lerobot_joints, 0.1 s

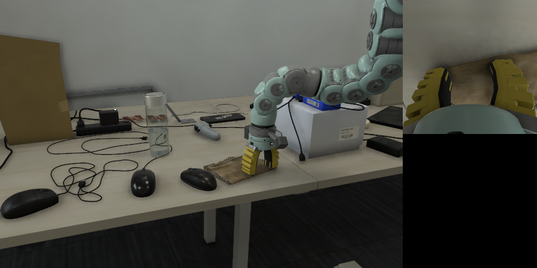R joints -49 0 13 26 27 -33 51, 455 160 14, 0 -1 -100, -6 100 -1, 51. Torso joints 665. Camera -242 732 437, 82 -46 -35, -49 -87 0
{"j1.pos": -49.3, "j2.pos": -0.4, "j3.pos": 13.4, "j4.pos": 25.6, "j5.pos": 26.7, "j6.pos": -33.4, "j7.pos": 51.3, "grip.pos": 59, "t1.pos": 665.4}

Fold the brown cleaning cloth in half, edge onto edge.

{"j1.pos": -48.5, "j2.pos": -1.2, "j3.pos": 13.4, "j4.pos": 26.3, "j5.pos": 26.8, "j6.pos": -33.5, "j7.pos": 51.7, "grip.pos": 79, "t1.pos": 665.4}
